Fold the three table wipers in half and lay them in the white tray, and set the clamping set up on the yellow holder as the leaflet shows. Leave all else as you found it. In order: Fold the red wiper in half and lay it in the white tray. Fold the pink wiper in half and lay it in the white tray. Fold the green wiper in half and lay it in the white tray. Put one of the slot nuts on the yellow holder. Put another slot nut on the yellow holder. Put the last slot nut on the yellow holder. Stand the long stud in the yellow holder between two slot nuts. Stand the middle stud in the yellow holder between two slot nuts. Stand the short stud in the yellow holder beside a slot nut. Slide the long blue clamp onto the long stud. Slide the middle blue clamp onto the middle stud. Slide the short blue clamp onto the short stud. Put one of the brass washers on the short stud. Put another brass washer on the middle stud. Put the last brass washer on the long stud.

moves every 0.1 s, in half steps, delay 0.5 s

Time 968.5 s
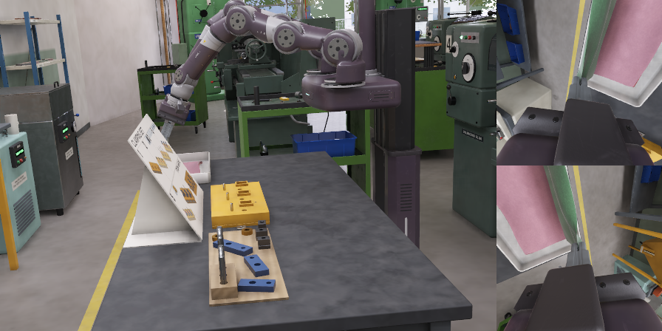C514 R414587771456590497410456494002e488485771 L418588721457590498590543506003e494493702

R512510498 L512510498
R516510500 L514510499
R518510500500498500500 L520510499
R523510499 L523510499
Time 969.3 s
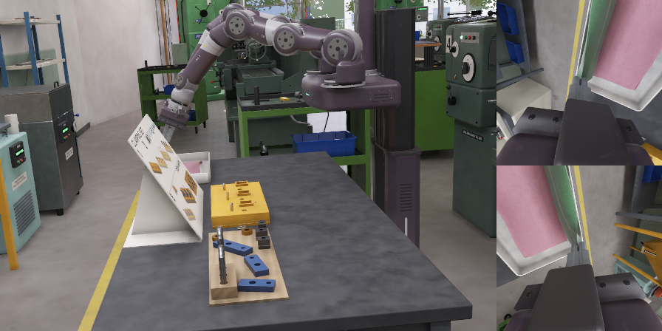C514 R414592771456590497410456494002e486488771 L418592722456590497590544506003e493496703

R527516501 L526516500
R527516501500500500500 L524516498
R527518501 L524518498
R526520500 L524518498
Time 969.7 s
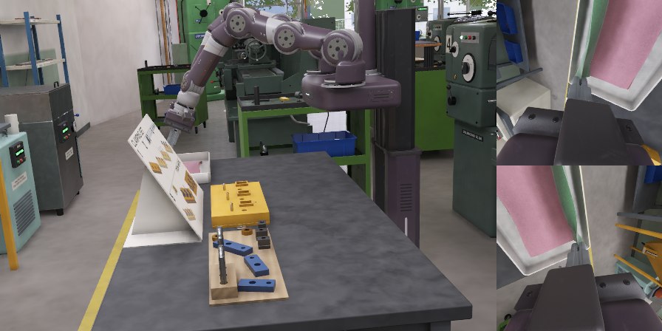C514 R419595771456590497410456493002e487487771 L423595722456590497590544506003e494494704

R524520501 L523518499
R523518499 L523518499
R523518499 L523520499
R523518499 L524520498
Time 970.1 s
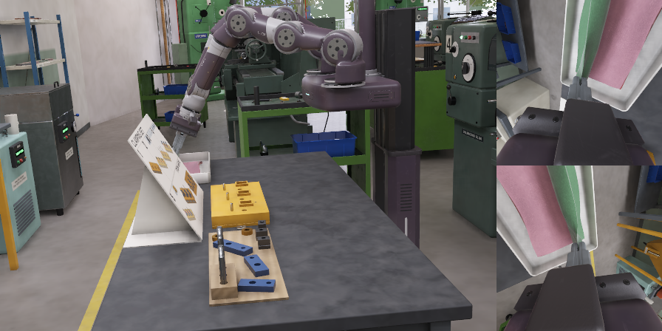C514 R423599772457590497410456493002e489489771 L427599722456590497590544506003e494494705

R523518499 L523518499
R523518499 L523518499
R523520499 L522518498
R521518501 L522520498
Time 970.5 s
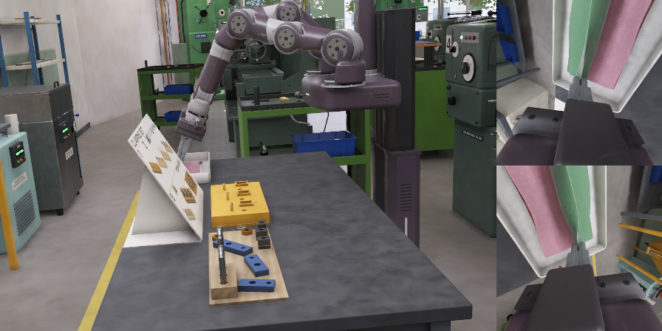C514 R427603772457590497410456493002e492493771 L431603722456590497590544506003e495495706

R521518501 L522518498
R523518499 L523518499
R523518499 L524518498
R522516498 L523518499
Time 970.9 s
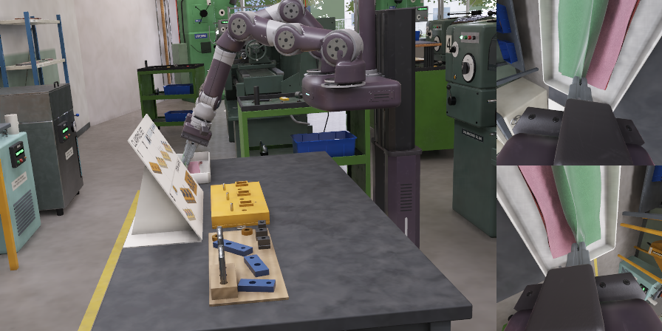C514 R432607772457590497410457494002e496498772 L435607722456590497590544506003e495497708

R520514499 L519514498
R516512500 L517514496
R513510500 L513510497
R509506498 L509506498
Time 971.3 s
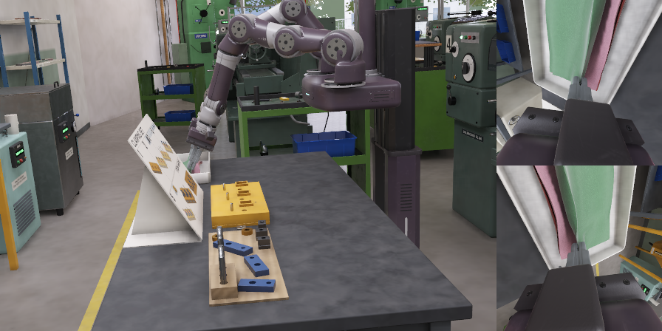C514 R436612772457590497410457494002e501502772 L440612723456590497590544506003e495499709

R506500498
hold
hold
hold
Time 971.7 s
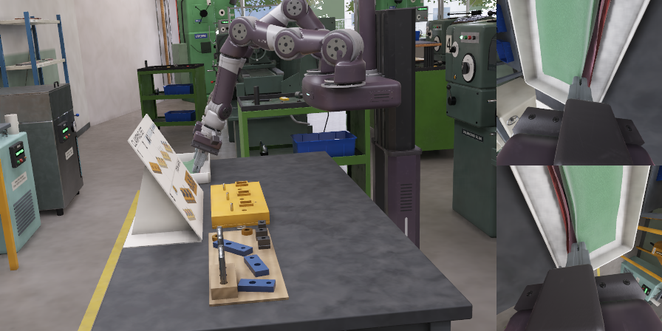C514 R439615773457590497410457493002e504506772 L443615723456590497590544506003e495501710

R502498499
R502498499500500500514 L504498499500500500514
hold
L502498499
hold
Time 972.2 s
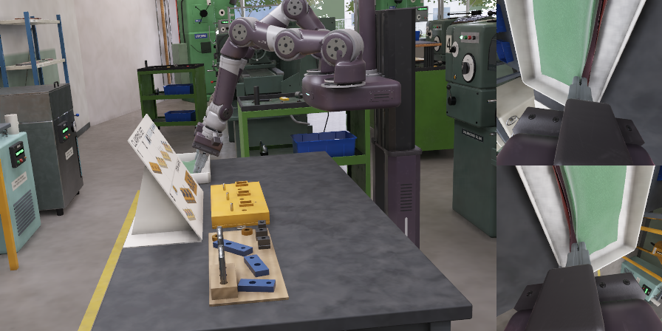C514 R440616772457590497410457493002e505507772 L444616723456590497590544506003e495501711

hold
hold
hold
R504492499 L506492498
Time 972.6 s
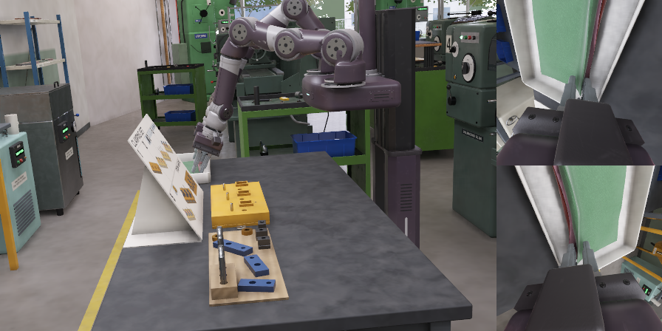C514 R440616772457590497410457493016e505506772 L444616723456590497590544506017e495501711

R510484500 L512484498
R513474500 L514476499
R517470499 L516470500
R520464499 L520464499
R521458501 L523458499
R523452499 L524452498
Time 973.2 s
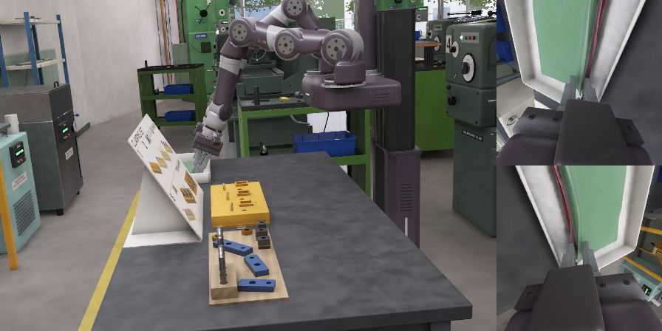C514 R440616772457590497410457493016e505506772 L444615723456590497590544506017e496501711

R526446500500500500534 L524446498502500499534
R524442501 L524442498
R521442501 L524442498
R517448499 L520450499
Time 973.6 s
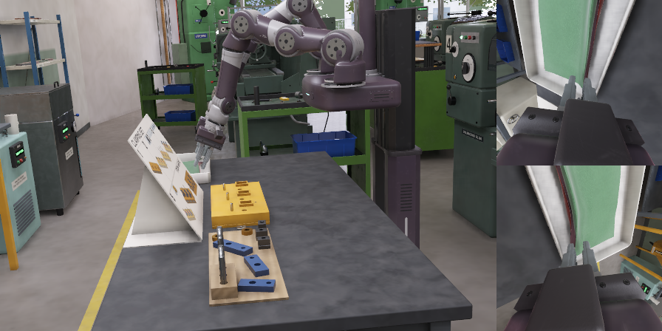C514 R443609773457590497410456494016e509500772 L447610723456590497589544506017e497494711

R514458499 L514460499
R507474499 L507476499
L503490497
hold
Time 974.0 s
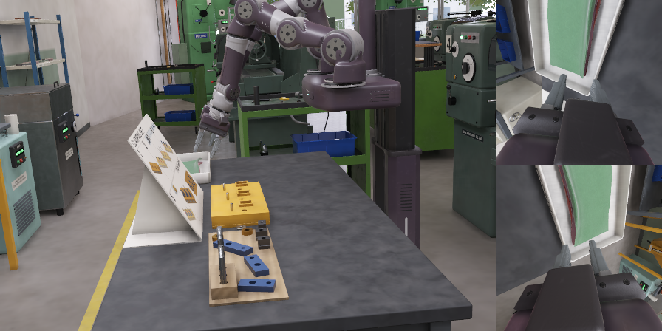C514 R448599773456590497410456494050e514490772 L451598723456590498590544506051e502483710

hold
hold
hold
Re503502500
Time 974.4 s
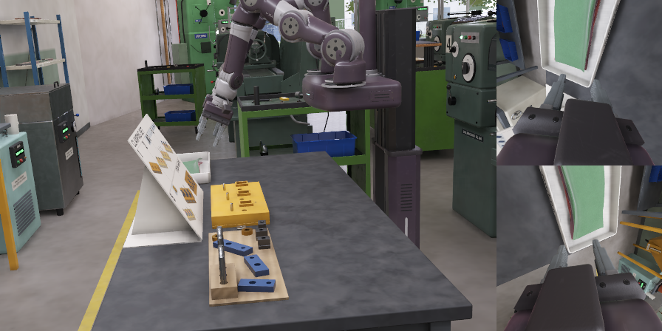C514 R450590773456590497410456494050e516482772 L454590724456590498590544506051e506476709

Re507506499
Re513512497 Le500502500
R500498497500500500460e514514499 L503498497500500500492
R499498496500500500460e507510499 L506498495500496500500
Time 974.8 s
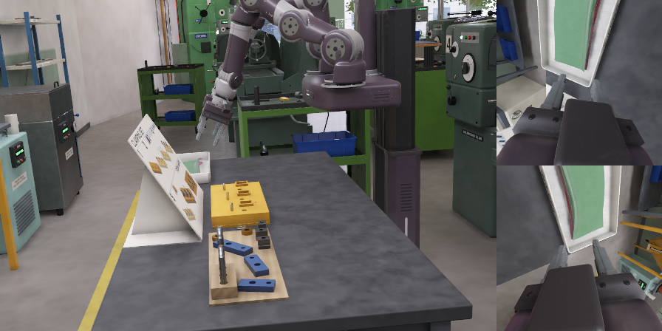C514 R450590773457590497410456494050e516481772 L454590723456590498590544506051e506476709

R501500494502500499460e496504498 L510498490502490499500
R497500490502500499490 L513496484503484497500
R494502487500500497500 L518496478505480496500
R494506484 L524498470506474495500
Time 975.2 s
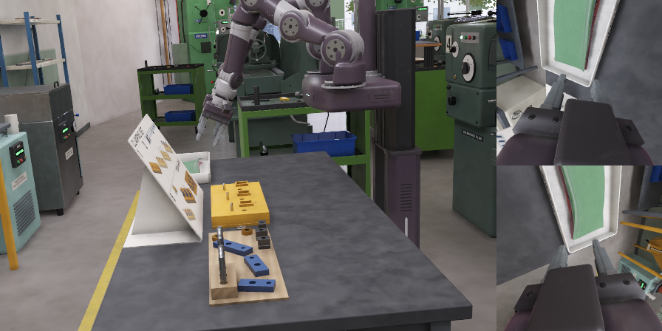C514 R450590773457590497410457494050e518483772 L454590723456590497590544506051e506476709

R490506482500500497500 L529496466508470494500
R489504481499500496500 L532496463508466494497
R488504479501500494500 L532496460508464491500
R489506478 L532496460508464491500
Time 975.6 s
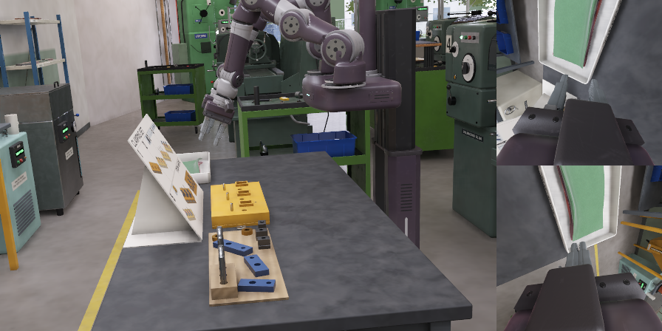C514 R449590772458591497410458493004e518484771 L456590721458591495590542514043e506475709

R489506478500500497500e474504488 L533496462508466491500
R489506481499500496500e480506488 L532496463508466494500
R489506481501500494500e479508487 L535496464508466494500
R491508479e483512486 L535496464506466492500
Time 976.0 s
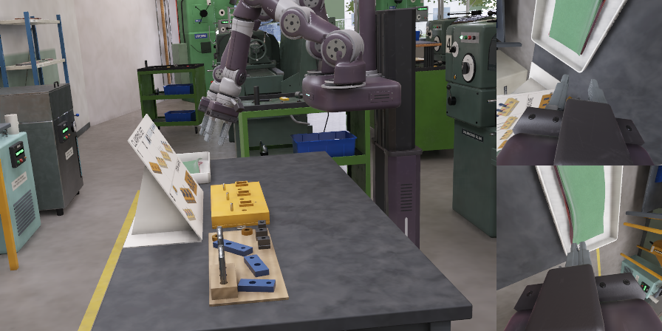C514 R447592768461592497408460494004e512483769 L461589714463593492585537537040e507472706

R488506479500500497500e484510487 L533496462508466491500e495492488
R491508479500500497500 L533498462509464492500e500492474
R493510479502500496500 L532498463509464492500
R493510479501500494500 L533496465506466492500
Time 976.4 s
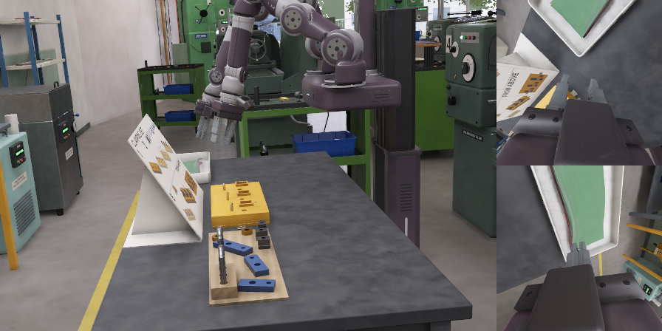C514 R444594764464593497407464494004e506483767 L468588707471595489575529559040e507469702

R492512481 L533494465506466492500
R494516484499500496500 L535496464509466492500
R494516484500500497500 L533496465509466492500
R499518486500500497500 L532496466506466492500
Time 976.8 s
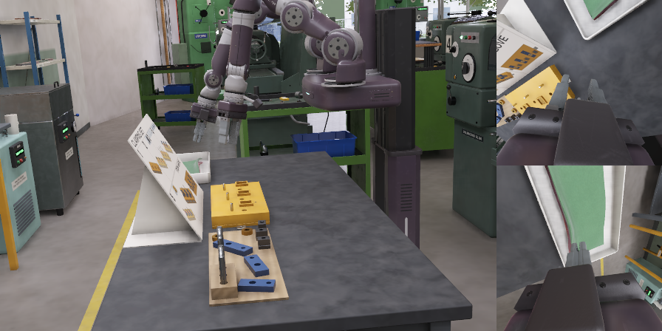C514 R442596760467594498406467493004e503485764 L474588699479597489558521579040e507466698

R500520487499500496500 L532496466506464492500
R500520487499500496500 L533496465508464494500
R501520489502500496500 L533496465509466492500
R502518490502500496500 L530496470508470494500
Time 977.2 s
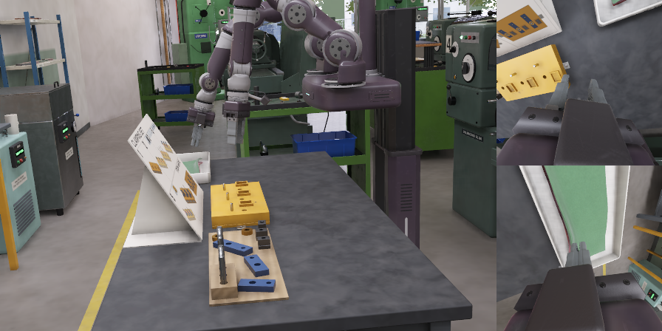C514 R440599756470595498405470494004e500489762 L481587692487599492538513592040e507463692

R504514492 L526498476505474493500
R502510493499500498500 L520498481503478495500
R502508496 L514496486503484495500
R500504497 L509496492503490497500
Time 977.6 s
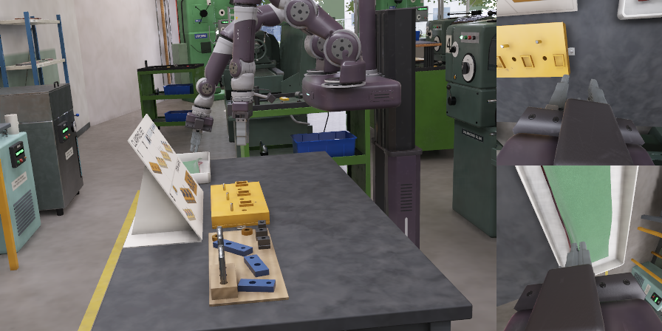C514 R439604753473596498404473494004e498493760 L487586685494600495513506599040e508461685

R502500499500500500500
hold
hold
hold
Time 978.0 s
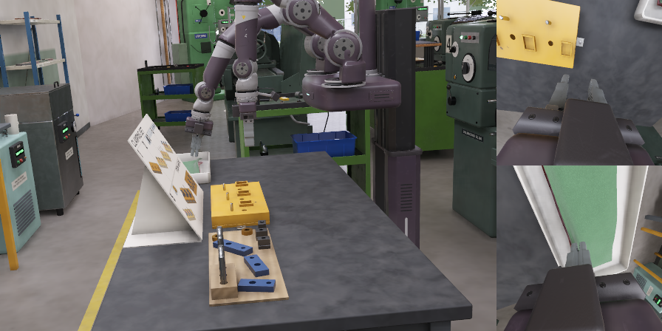C514 R439608752475597499403475494004e496496759 L492586680499600499495501600040e508460679

hold
R501498502
hold
hold
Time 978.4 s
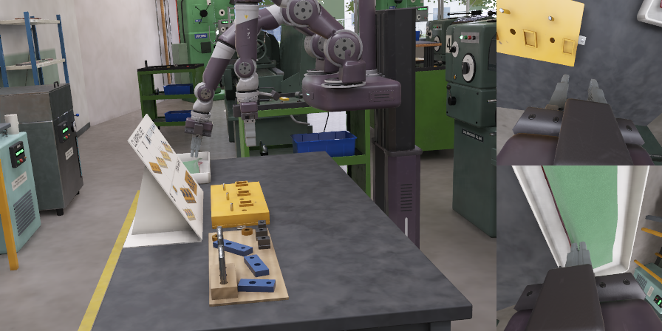C514 R439608752476597499403476494004e496497758 L492585679500600500493500600040e508460678

hold
R503502500
R503508500
R504510502
R504510502
R504508499
R504508499
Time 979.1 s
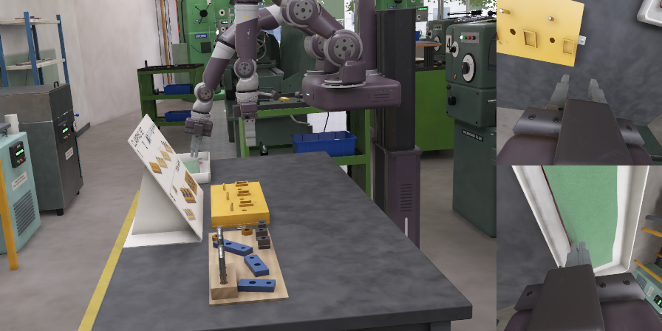C514 R439608752476597499403476494004e496497759 L492585679500600500493500600040e508460678

R506508501
R506510501
R506510501
R506508501
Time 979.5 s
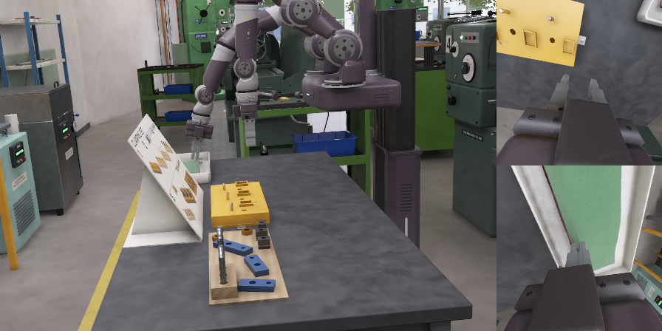C514 R440611752476597499403476494004e496499759 L492585679500600500493500600040e508460678

R506508501
R507508499
R507508499
R508508501
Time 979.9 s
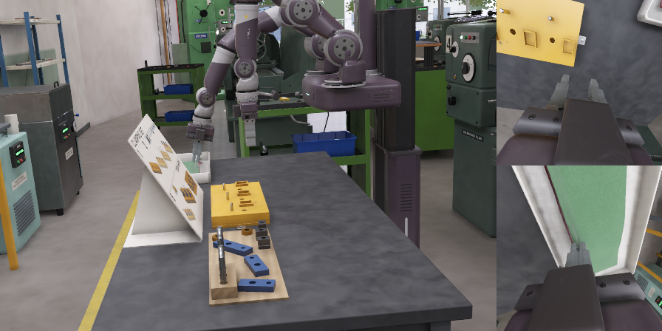C514 R440613752476597499403476494004e495500758 L492585679500600500493500600040e508460678

R508510501
R508510501
R508508501
R508506501
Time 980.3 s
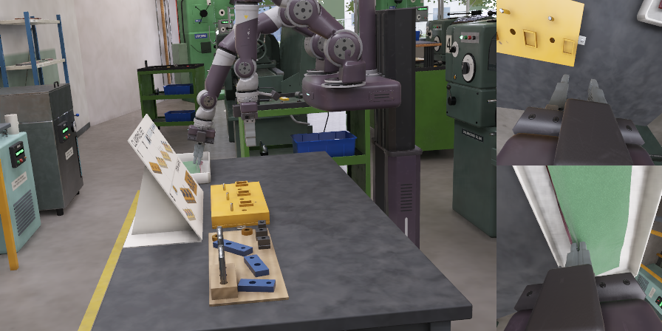C514 R441615752476597499403476494004e495502758 L492585679500600500493500600040e508460678

R508508501
R508510501
R501496502
R497492500
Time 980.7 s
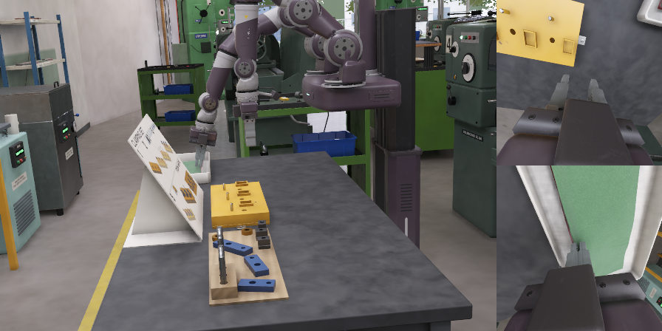C514 R443617752476597499403476494004e495503758 L492585679500600500493500600040e508460678

hold
hold
hold
hold
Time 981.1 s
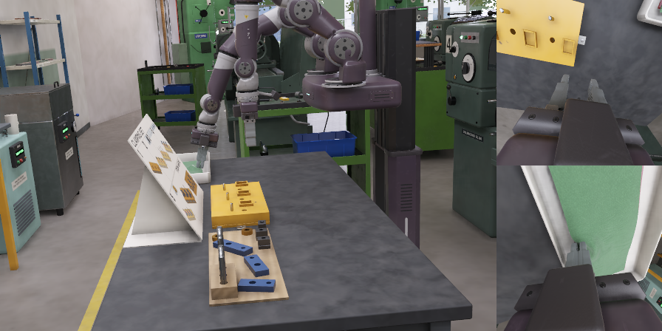C514 R444618752475597499403475494004e495504758 L492585679500600500493500600040e508460678

R506490501
R508480501
R510470500
R511460501500500500540
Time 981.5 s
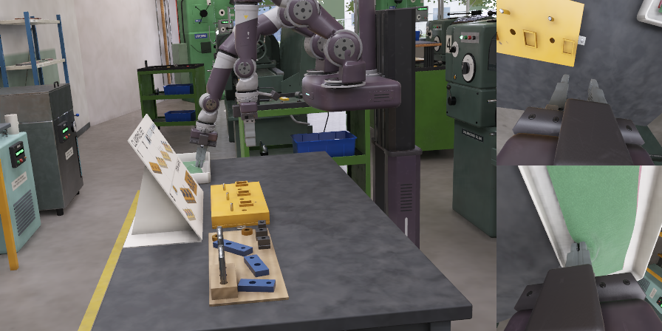C514 R443618752476597499403476494004e495503758 L492585679500600500493500600040e508460678

R515450503500500500540
R518444506500500500537
R519442513
R519444520
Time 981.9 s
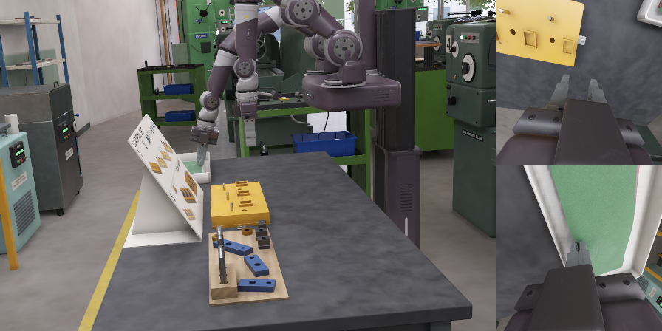C514 R444615752475597499403475494004e496501758 L492585679500600500493500600040e508460678

R519454523
R518464522
R515474518
R510480515
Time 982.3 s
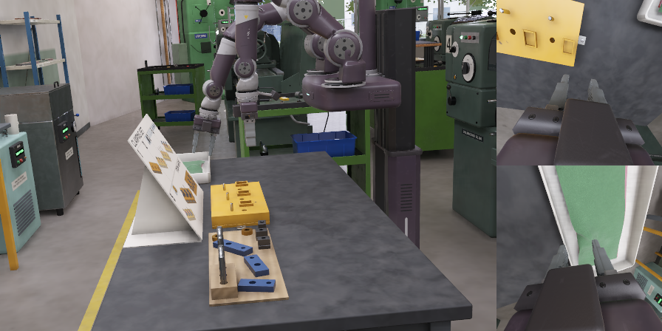C514 R447605753475597499403475494050e499492759 L492585679500600500493500600040e508460678

R505490509500500500500
hold
R502498499
hold
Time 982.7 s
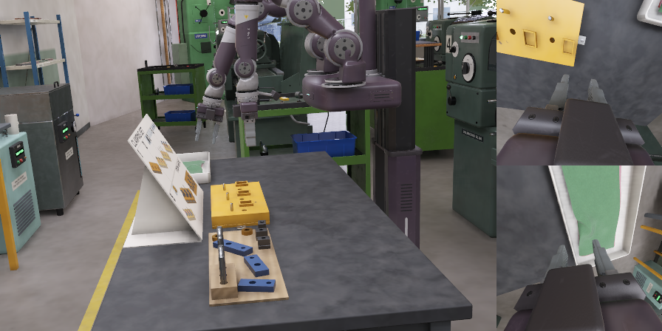C514 R450596757475597498403475493050e504483762 L492585679500600500493500600040e508460678

hold
hold
R509494508497500500540
R517490517494500499540
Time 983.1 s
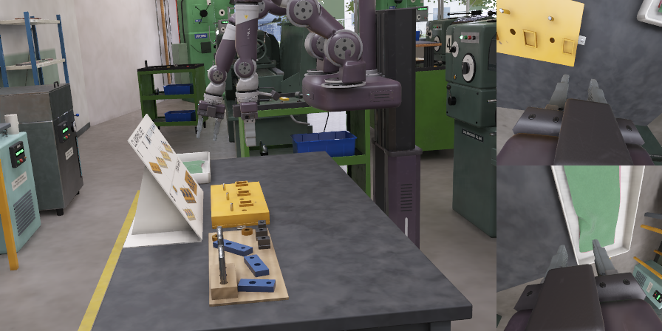C514 R451594759475597498403475493050e505481763 L492585679500600500493500600040e508460678

R526486528492500496529
R535484539489500493500
R542480548484500493500
R549476553481500493500
R552474556481500493500
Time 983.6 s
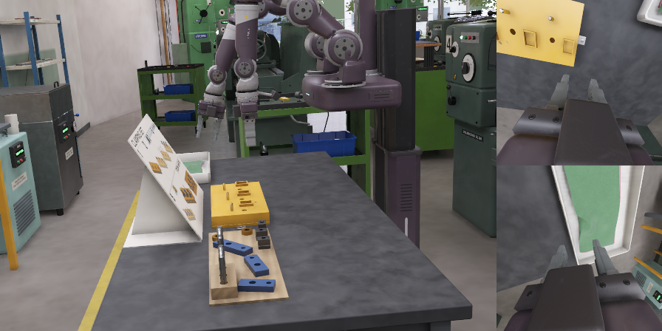C514 R452594759475597498403475494065e505480764 L492585679500600500493500600040e508460678

R553474558481500493500
R553474558481498493500
R554474556482498491500
R553472558482500491500
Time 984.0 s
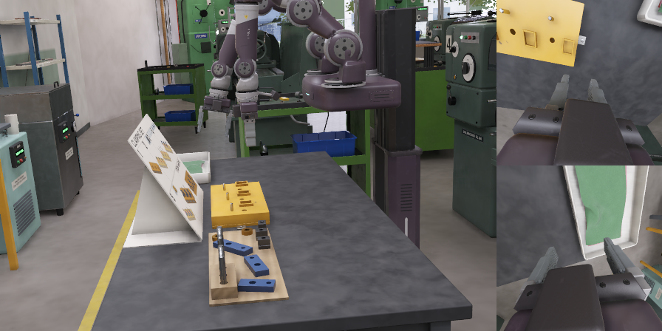C514 R458590767479597490403478496094e510477771 L492585679500600500493500600040e508460678

R554472559481500490500
R554472559481498490500
R552474556482498491500
R546478550484500493500
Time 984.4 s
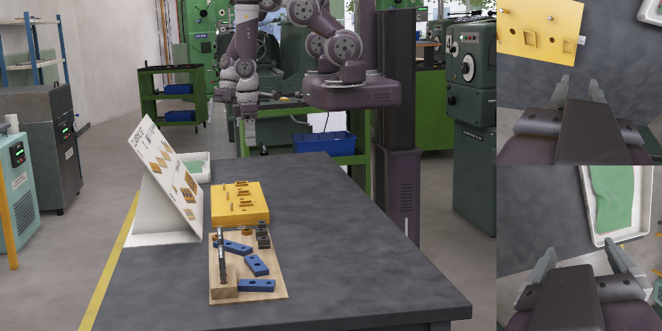C514 R468585779483595476402482498094e519475781 L492585679500600500493500600040e508460678

R540480542486500493500
R531484531491498492500e500496531 Le500498500
R522488521493498495500e496496524
R513494510e499498514
